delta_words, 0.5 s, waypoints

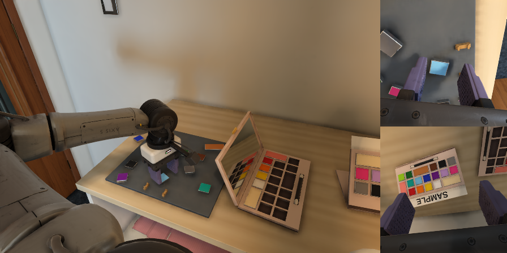R 420 202 363, 0 100 0, -91 0 41, 94. L -83 454 477, 0 100 -1, -72 0 -69, 47. Base. Camera 1290, -1 54 84, 100 3 0

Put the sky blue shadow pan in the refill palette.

R right 0 L left 9 down 10 away 16 tipaway 1 cw 1 B500500500
